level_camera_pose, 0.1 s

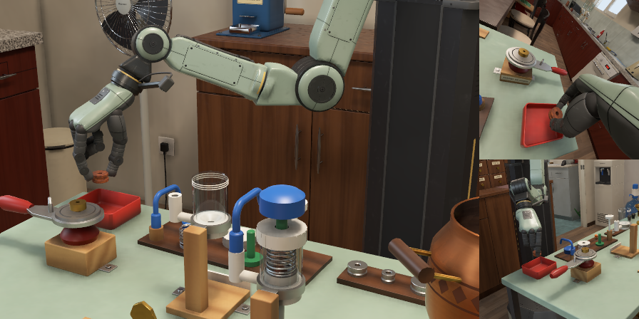R -271 465 1288, 0 100 0, -88 0 -48, 12, tips 20 36 149, 21 81 150, 8 53 76, -14 51 67. Camera 563, 0 33 95, 100 0 0
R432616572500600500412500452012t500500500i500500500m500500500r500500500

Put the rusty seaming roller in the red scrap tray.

R433617573500600500412500452000t501512497i502488497
